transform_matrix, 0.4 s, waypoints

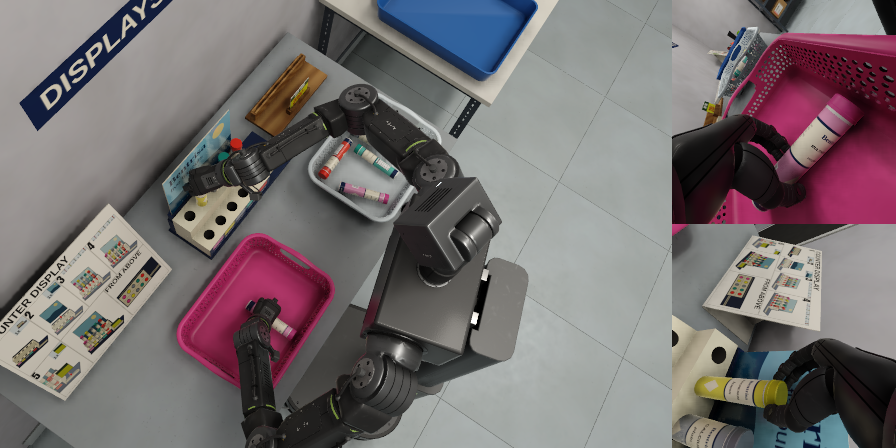R 601 -158 248, 43 -35 -84, 64 77 1, 25, tips 13 19 104, 20 56 105, 6 56 106, -8 36 47, -18 35 42. L 337 56 32, 19 -5 -98, 26 97 0, 34, tips 13 -16 105, 20 -63 106, 5 -63 105, -8 -34 56, -18 -32 50. Base. Camera 262 393 1641, -1 -38 -93, -94 -31 14
right matrix: -0.636 0.643 0.426 0.601 0.541 0.766 -0.348 -0.158 -0.550 0.009 -0.835 0.248; gripper: 0.025; thumb: 0.013 0.019 0.104; index: 0.020 0.056 0.105; middle: 0.006 0.056 0.106; ring: -0.008 0.036 0.047; little: -0.018 0.035 0.042
left matrix: -0.947 0.257 0.193 0.337 0.252 0.966 -0.051 0.056 -0.199 0.000 -0.980 0.032; gripper: 0.034; thumb: 0.013 -0.016 0.105; index: 0.020 -0.063 0.106; middle: 0.005 -0.063 0.105; ring: -0.008 -0.034 0.056; little: -0.018 -0.032 0.050
base: 0.000 0.000 0.000

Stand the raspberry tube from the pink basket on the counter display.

right matrix: -0.645 0.643 0.413 0.603 0.543 0.766 -0.344 -0.159 -0.537 0.002 -0.843 0.235; gripper: 0.010; thumb: 0.014 0.041 0.098; index: 0.019 0.046 0.103; middle: 0.005 0.045 0.102
left matrix: -0.947 0.257 0.193 0.337 0.252 0.966 -0.051 0.056 -0.200 0.000 -0.980 0.032; thumb: 0.012 -0.015 0.105; ring: -0.009 -0.034 0.055; little: -0.017 -0.032 0.049
